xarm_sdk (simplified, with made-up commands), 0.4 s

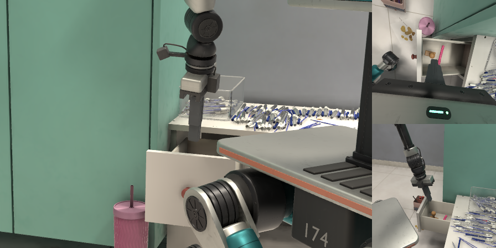R 464 95 415, 24 -11 -96, 63 -74 24, 0. Camera -712 864 753, 82 -52 -22, -53 -85 3
arm.set_servo_cartesian([464.4, 95.3, 415.0, 165.8, -6.0, 42.0])
arm.set_gripper_position(0)

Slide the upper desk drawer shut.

arm.set_servo_cartesian([406.5, 153.6, 384.1, 158.2, -3.8, 46.6])
arm.set_gripper_position(3)
